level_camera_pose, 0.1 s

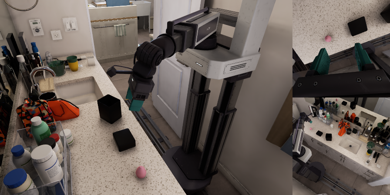R -47 390 553, -31 95 -3, -24 -5 97, 58. Base. Camera 698, 0 56 83, 100 0 0
R488597388469595497476495597058 B500500500

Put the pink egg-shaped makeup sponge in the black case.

R493597374467594493477499597058
